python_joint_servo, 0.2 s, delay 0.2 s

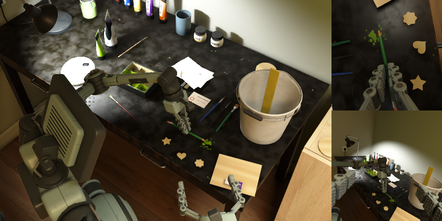R joints 30 59 37 109 -47 87 -16, 391 -315 377, 38 92 -7, 92 -38 -4, 116. L joints 73 31 -56 98 -100 98 -6, 580 59 51, 13 -29 -95, -92 -40 0, 7. Torso joints 208. Camera 56 -722 1274, 32 56 -76, 85 -52 -3
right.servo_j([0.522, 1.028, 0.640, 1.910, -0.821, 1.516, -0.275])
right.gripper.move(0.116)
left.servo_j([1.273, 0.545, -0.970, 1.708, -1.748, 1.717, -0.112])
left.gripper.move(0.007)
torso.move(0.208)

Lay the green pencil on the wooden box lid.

right.servo_j([0.522, 1.028, 0.639, 1.910, -0.821, 1.516, -0.275])
left.servo_j([1.388, 0.349, -1.011, 1.571, -1.779, 1.748, 0.035])
left.gripper.move(0.006)
